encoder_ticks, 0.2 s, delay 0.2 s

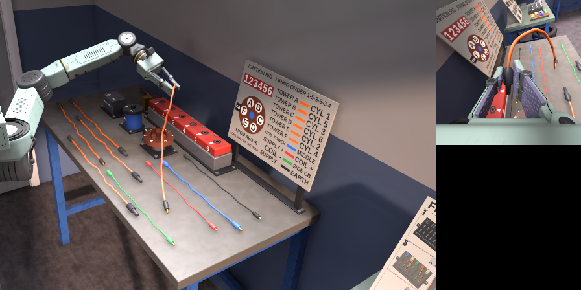R joints -71 101 74 73 26 76 81, 795 124 289, 33 -85 -42, -93 -21 -29, 18. Torso joints 600. Base. Camera 130 -1200 909, 48 72 -50, 85 -52 7
1239,3198,2895,2876,2340,2915,2973,18,600,0,0,2048

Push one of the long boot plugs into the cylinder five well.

1120,3128,2936,3153,2383,2517,2845,0,600,0,0,2048
